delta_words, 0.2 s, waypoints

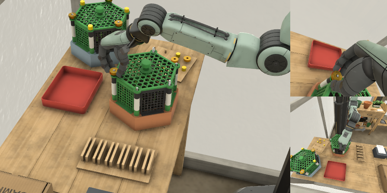R -75 851 1080, -2 100 1, -75 -2 66, 21, tips 19 36 148, 30 76 149, 8 76 150, -14 51 68. Camera 1038, 2 67 75, 100 -3 0

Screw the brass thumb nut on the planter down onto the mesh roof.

R left 1 cw 16 tipright 1 close 15t502515496i499494498m500492497r500500500
